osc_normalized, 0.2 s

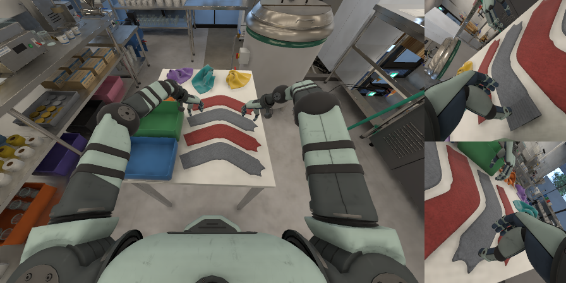R 643 -192 870, 0 -1 -100, 60 80 -1, 50, tips 13 8 104, 18 71 106, 3 71 105, -10 71 102. L 681 87 866, -1 0 -100, -53 85 1, 50, tips 13 -8 105, 18 -71 106, 3 -71 105, -10 -71 102. Base. Head 0 56. Camera 128 0 1411, 56 0 -83, 0 -100 0

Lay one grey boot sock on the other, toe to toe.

[-0.007, 0.003, -0.036, 0.000, 0.002, 0.014, -0.25, 0.000, 0.000, 0.000, 0.000, 0.000, 0.000, 0.000, 0.000, 0.000, 0.000, 0.000, 0.000, -0.004, -0.002, -0.037, 0.000, 0.002, -0.014, -0.24, 0.000, 0.000, 0.000, 0.000, 0.000, 0.000, 0.000, 0.000, 0.000, 0.000, 0.000, 0.000, 0.000, 0.000, 0.000, 0.000, 0.000]
